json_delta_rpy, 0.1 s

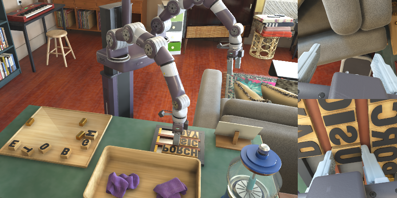R 540 -268 42, -1 2 -100, 49 -87 -3, 49. L 568 235 258, 16 0 -99, 0 -100 0, 94. Base. Camera 1038 -1121 895, -53 66 -54, 77 64 3

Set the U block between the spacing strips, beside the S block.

{"right": {"position": {"x": 0.6, "y": 0.9, "z": -1.7}, "rotation": {"roll": -0.2, "pitch": 0.1, "yaw": 0.0}, "grip": 0.42}, "left": {"position": {"x": 0.4, "y": 0.1, "z": -0.2}}}
